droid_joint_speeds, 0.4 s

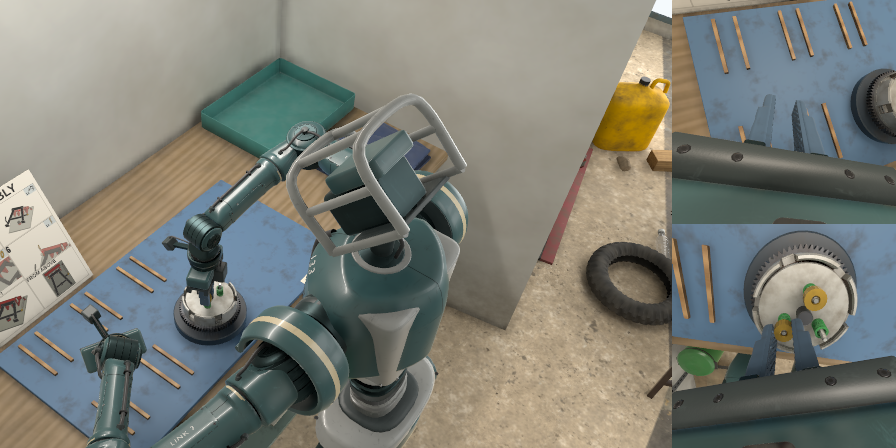R joints 87 9 -104 92 86 -76 -120, 408 27 965, 0 -1 -100, 41 -91 1, 19. L joints 52 77 -72 124 52 -41 -148, 457 263 997, 59 -30 -75, -44 -90 1, 21. Torso joints 493. Base. Camera -285 737 2233, 34 -61 -72, -82 -56 9

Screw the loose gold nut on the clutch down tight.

[-0.08, 0.01, 0.08, -0.01, -0.07, -0.09, 2.09, 0.91, 0.00, 0.00, 0.00, 0.00, -0.01, 0.00, 0.00, 0.81, 0.002, 0.000, 0.000, 0.000]
